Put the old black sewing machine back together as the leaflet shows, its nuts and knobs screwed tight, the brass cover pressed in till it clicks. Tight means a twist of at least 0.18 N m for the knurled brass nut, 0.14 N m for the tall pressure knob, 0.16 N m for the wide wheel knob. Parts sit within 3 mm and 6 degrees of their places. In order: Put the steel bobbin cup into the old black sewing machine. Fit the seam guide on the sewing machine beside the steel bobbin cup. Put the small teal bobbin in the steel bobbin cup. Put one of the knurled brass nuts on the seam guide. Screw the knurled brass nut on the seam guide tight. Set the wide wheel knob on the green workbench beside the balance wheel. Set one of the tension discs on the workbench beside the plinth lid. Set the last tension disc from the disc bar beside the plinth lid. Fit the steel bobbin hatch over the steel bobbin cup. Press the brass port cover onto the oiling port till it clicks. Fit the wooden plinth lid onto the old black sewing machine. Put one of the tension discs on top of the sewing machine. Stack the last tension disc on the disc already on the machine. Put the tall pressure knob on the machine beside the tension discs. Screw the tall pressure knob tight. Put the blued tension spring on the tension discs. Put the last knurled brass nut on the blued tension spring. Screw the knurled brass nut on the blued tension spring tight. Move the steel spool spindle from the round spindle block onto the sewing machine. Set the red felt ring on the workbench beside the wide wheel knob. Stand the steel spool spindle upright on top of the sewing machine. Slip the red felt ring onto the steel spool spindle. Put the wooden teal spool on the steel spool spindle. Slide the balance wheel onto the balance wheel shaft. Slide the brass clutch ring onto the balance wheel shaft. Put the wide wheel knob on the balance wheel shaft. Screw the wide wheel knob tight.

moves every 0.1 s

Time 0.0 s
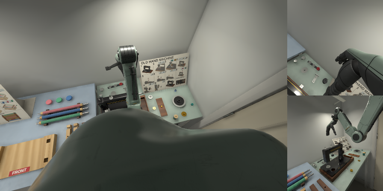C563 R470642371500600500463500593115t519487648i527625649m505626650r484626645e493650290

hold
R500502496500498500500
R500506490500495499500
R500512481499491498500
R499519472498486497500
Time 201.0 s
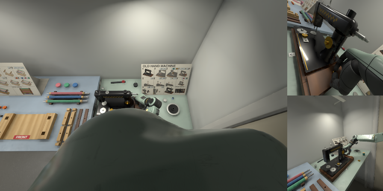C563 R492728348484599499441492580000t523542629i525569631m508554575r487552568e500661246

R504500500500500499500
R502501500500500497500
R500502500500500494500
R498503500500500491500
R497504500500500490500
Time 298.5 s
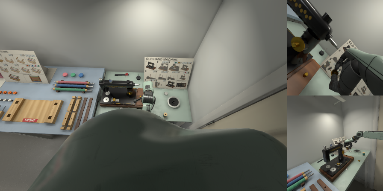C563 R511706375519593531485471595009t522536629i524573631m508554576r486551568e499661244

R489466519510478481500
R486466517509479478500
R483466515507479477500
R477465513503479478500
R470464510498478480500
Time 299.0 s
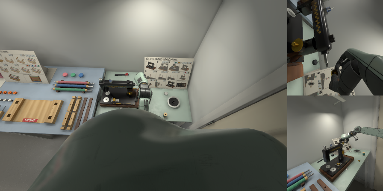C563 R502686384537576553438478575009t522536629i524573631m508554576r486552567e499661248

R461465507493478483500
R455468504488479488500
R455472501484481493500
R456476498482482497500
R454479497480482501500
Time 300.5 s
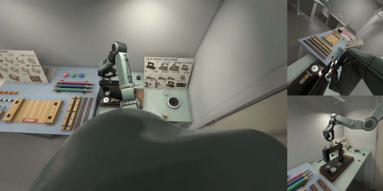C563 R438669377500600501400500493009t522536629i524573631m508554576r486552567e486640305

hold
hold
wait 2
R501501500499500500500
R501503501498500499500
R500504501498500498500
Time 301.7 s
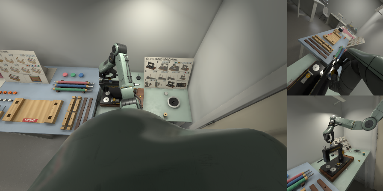C563 R439673378502600498400502493009t522536629i524573631m508554576r486552567e486640306

R500505500
R500504500
hold
hold
R501502499500506501500
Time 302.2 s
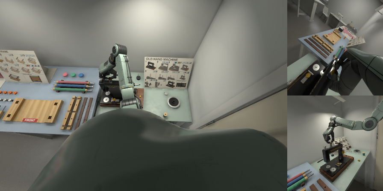C563 R439674378502600499400502493008t522536629i524573631m508554576r486552567e486640306

R501503499501514502500
R501503499501525501500
R501503499500536500500
R501503500500540500500
R501503500500539500500
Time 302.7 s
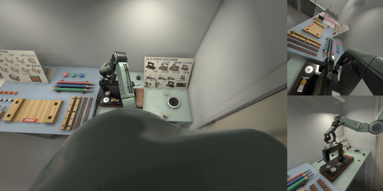C563 R439674378500600499410500544008t521536629i524574631m508554576r486552567e488649293

R501503499500538500500
R501503499500538499500
R500503499500537499500
R500503499500536500500
R501503499500536500500
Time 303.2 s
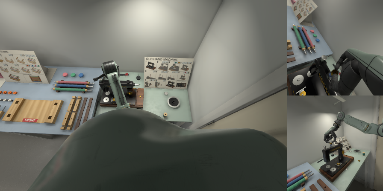C563 R439674378499600499460501592008t521536629i524574631m508554576r486552567e485653281

R501503499500537499500
R500503499500537499500
R500503499500536499500
R500503499500538499500
R500503500500540499500
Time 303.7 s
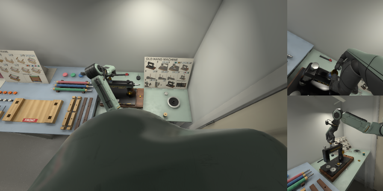C563 R439674378500600500529500596008t521536629i524574631m508554576r486552567e476652281

R500503500499540499500
R500503499499542500500
R500503499500543499500
R500502500500530499500
R500502500499513499500
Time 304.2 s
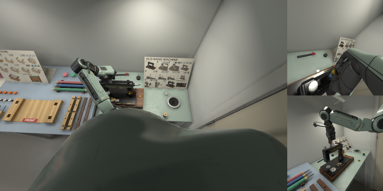C563 R439674378500600500583500556008t521536629i524574631m508554576r486552567e465643292

hold
hold
R500500500500500500500
hold
hold
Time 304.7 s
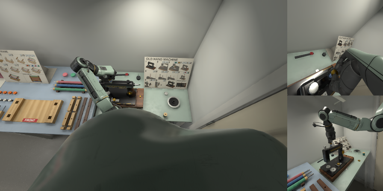C563 R440674378500600499586500551008t521536629i524574631m508554576r486552567e464642292

hold
R500501500500499500500t501505498i501494498
R500503500500497500500t500502499i500498499
R500503500500495500500t500499500i500501500
R500503500500490500500
R500502501500476500500t500498500i500501500
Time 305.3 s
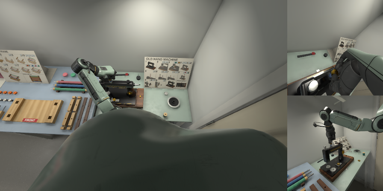C563 R440675378500600500581500558009t521535629i524574631m508554576r486552567e466644291

R500501501500464501500i500502500
R500500499500459501500t500496500i500503500
R501499499500460500500
R500500500501461501500t500498500i499503500m500499503r500499502
R499500501501462501500t500501500m500499507r500499506
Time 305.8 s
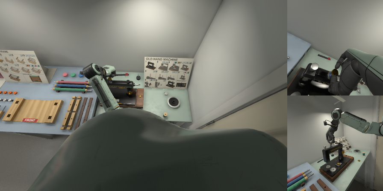C563 R439675378500600499521501598015t521531629i523578631m508553577r486551568e478652281

R500500501500463501500t501502500m500498509r500499506
R500500500500464501500m500500507r500499507
R500499500500464501500m499500506r500499506
R500499500500464501500r500499505
R500500500500464501500r500499503
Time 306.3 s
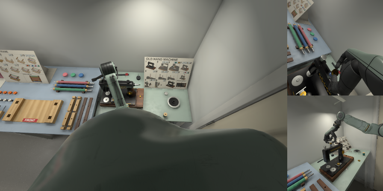C563 R439675378501600499453501588014t522533629i523580631m508552588r486549578e485653281

R499500501500464501500m500500501
R499500501499463501500
R500500500499462501500
R500499500499460501500
R500499500499459501500
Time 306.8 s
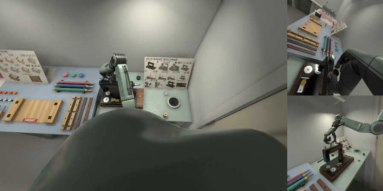C563 R439675378501600500406501535013t522533629i523580631m508552589r486548580e487648294

R500499500499458501500
R500500500499457501500
R500499499499457500500
R500499499499463500500
R500499500499479500500
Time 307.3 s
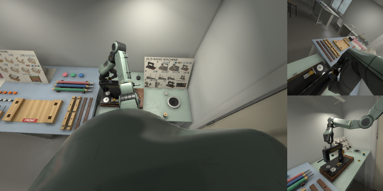C563 R439675377500600500409500459013t522533629i523580631m508552589r486548580e484634313

R500499500
R500499499
R500499499500500500500
hold
hold
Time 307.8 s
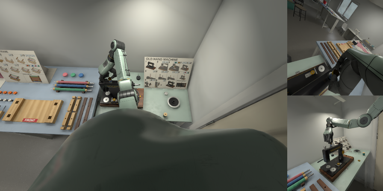C563 R439675377500600499412500453013t522533629i523580631m508552589r486548580e483632314

R500499501501501500500t500502500i500497499
R500499502501502500500t500505500i501494500
R500499501500502500500
R500499500500503500500t500501500i501495500
R500500500500506500500t500497500
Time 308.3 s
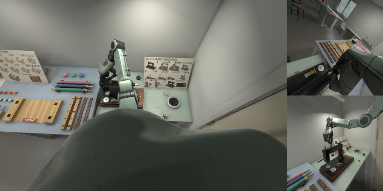C563 R439674378500600500410500457008t522536629i524575631m508552589r486548580e483633314

R500501500500510500500t500500499i500497498r500500499
R500501500500523500500t500503498i500496497m500500497r500500497
R500500501500536500500t501504498m500500496r500500496
R501500500500541500500t500505498i501494497m500500496r500500496
R500500500501542500500t500505498i501493497m500500496r500500497
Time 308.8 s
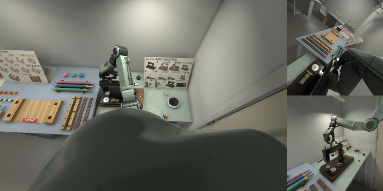C563 R439674378500600499400500505008t522536628i524574631m508552585r486548576e487643302

R500500500501542500500t500505498i501492497m500500496r500500497
R500500500501540500500t500506498i501491497m500500496r500501497
R500501500500537500500m500500496r500501497
R500501500500537500500m500500496r500501497
R500501500500537500500
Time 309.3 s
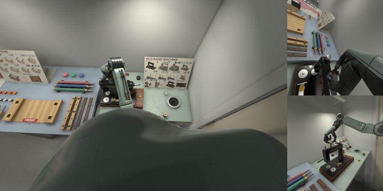C563 R439674378500600499426500567008t522536629i524574631m508552579r486549571e487652285

R500501500501536500500t500507497i502492496m500501498r500501497
R500501500501535499500
R499501500500535499500m500502499r500501498
R499501500500535500500
R499501500500535499500
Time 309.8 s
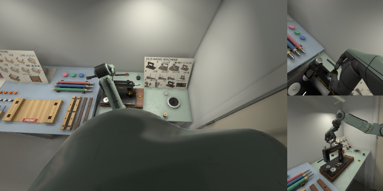C563 R439674378499600500493500600009t522536629i524574632m508554576r486551567e482654279

R499501500499537499500
R499501500499538499500
R499501500500539499500
R499501501500540499500
R499501501499542499500
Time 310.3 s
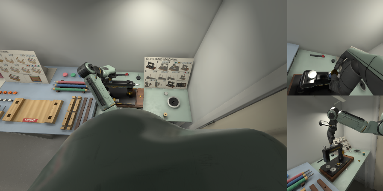C563 R440674378499600501562500579009t522536629i524574631m508554576r486551567e471648286

R499501501499539499500
R499501501499523499500
hold
hold
Rt502506497r500501500
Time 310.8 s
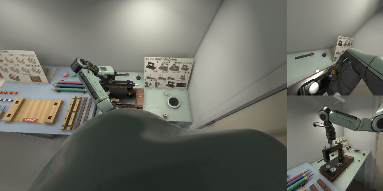C563 R439674378500600501586500551009t521536629i524573631m508554576r486551567e464643292

R500501501499499500500t500503499i500496498
R499501501499498500500t499500500i500501500r500499500
R500501501500495500500t499499500r500499500
R500501500500489500500i500501500
R500501500499476500500t501498500i500502500
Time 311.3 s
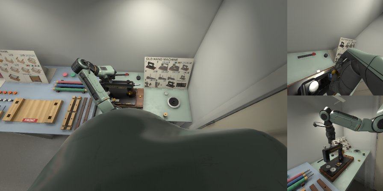C563 R439675378500600500581500559010t521535629i524574631m508554576r486551567e466644290

R500500500500464500500t501498500i500502500
R500500499500459500500t501497500i500504500m500500501r500500501
R500500499500460500500i499504500m500499505r500499505
R500500500501461500500t501500500i499503499m500500507r500498507
R500500501501462501500m500500507r500498508
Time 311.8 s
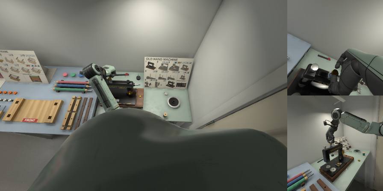C563 R439675378501600500522500598015t522532629i524579631m508554581r486549572e477652281

R500500500500463501500m500500506r500499506
R500500500500464501500m500499505r500500504
R499500500500464501500m500499504r500500503
R499500500500464501500
R500500500500464501500
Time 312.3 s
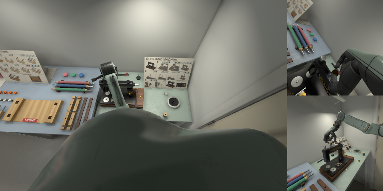C563 R439675378500600500454500589014t522533629i523580630m508553589r486548579e485653281

R500500500500463500500m500500501
R500500500500462500500
R500500500499462501500
R499500500499461501500
R499499500499459500500
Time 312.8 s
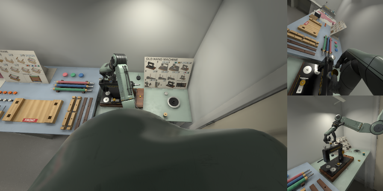C563 R439675378500600501407500536014t522533629i523580630m508553589r486548580e488648293

R500499500499457500500
R500499500499457500500
R500500499499457500500
R500499499499462500500
R500499499499479500500
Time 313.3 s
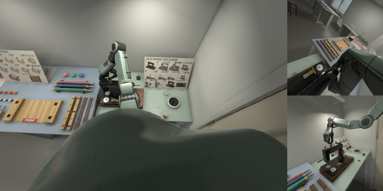C563 R439675378500600501407500464014t522533629i523580630m508553590r486548580e484634313

hold
hold
hold
R500499500500501500500t500502500i500498500
R500499501500502500500t500505500i500495500
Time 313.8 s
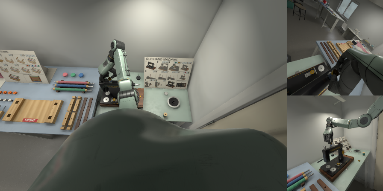C563 R439674378500600500411500454013t522533629i523579630m508553590r486548580e483632314

R500499500500502500500
R500499499500503500500i501495500
R500500499500506500500t500497500i501495500
R500500500500510500500t500498499i500499500
R500500500500523500500t500502498i500498498m500500499r500500499
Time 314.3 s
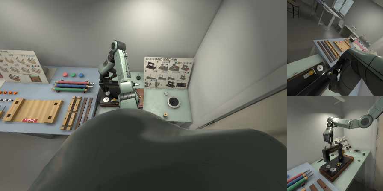C563 R439674378500600500407500463010t522534629i524574631m508553590r486548580e484635312

R501501501500536500500t501505498i501496497m500500496r500500496
R501501500500541500500t501507498i501494497
R500501499501542500500i501493497m500500496r500500496
R500501499501542500500t501507498i501492497m500500496r500500497
R500501500500540500500m500500496r500500497
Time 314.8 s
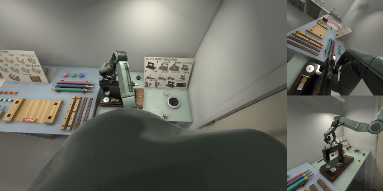C563 R439674378500600500407500537009t521536629i524575631m508553584r486548574e488648294

R500501500500538500500m500500496r500501497
R500501500501537500500
R500501500501536500500t502507497m500500496r500501497
R500501500500536500500
R500501500500536500500m500501497r500501497
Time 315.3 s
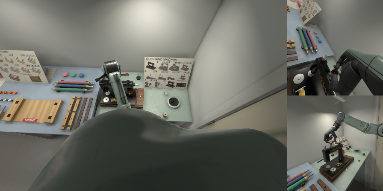C563 R439674378500600500448500585009t522536629i524574631m508553578r486550570e485653281

R500501500500536499500
R499501500500537499500
R499501500500537499500r500501499
R499501500500537499500
R499501500500538499500
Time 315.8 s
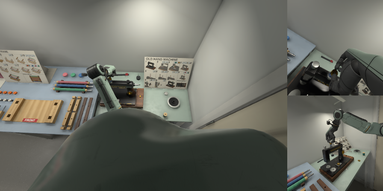C563 R439674378499600500522500597009t522536629i524574631m508554576r486551567e478652281

R499501500500540499500
R499501500500541499500
R499501500500542499500
R500501501499537499500
R500501501499521499500
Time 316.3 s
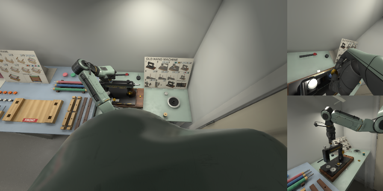C563 R440674378500600501583500556009t522536629i524574631m508554576r486551567e465644291

hold
R500501501500501500500
hold
hold
R500501501499499500500t501505498i501495498
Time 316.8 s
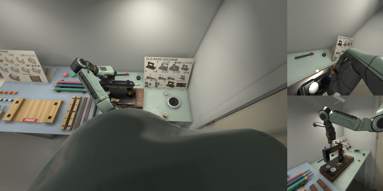C563 R439674378500600501586500551009t521536629i524574631m508554576r486551567e464643292

R500501501499497500500t500501500i500499500
R500501501500494500500t500499500i500501500
R500501501500490500500
R500501501499477499500t500498500i500502500
R499500501500463500500
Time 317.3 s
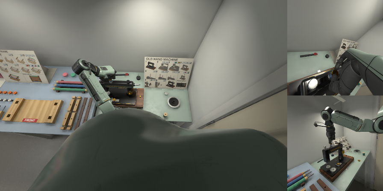C563 R440674378500600500578500562011t521535629i524575631m508554576r486551567e468645289

R500500499500459500500t500497500i499503500m500500501r500499501
R501499499500460500500t500499500i499503500m500499506r500498506
R500500500500461501500t501500500m500500507r500497508
R499501500500461501500t501501500m500500507r500498508
R499500500501462500500m500500507r500500506
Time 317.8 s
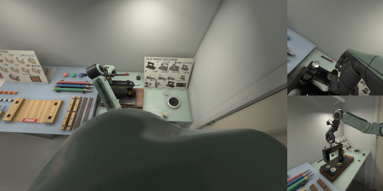C563 R439675378500600499507501600014t522533629i523579631m508553584r486548575e480653280

R499500500501463501500r500500504
R500500500500464501500m500500504
R500500500499464501500m500500502
R500500500500464501500
R500500500500464500500
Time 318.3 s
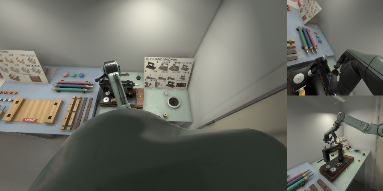C563 R439675378500600500442500581014t522533629i523579631m508553590r486548579e486653282

R499500500499462500500
R499500500499461501500
R500500500499461501500
R500499500499459500500
R500499500499457500500
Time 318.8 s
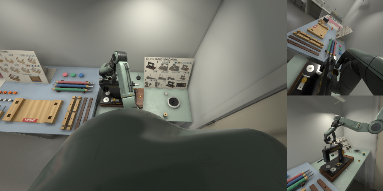C563 R439675378501600501402501520014t522533629i523579631m508553590r486548579e487646297

R500499500499457500500
R500499499499457500500
R499499499499462501500
R499499499499479500500
hold
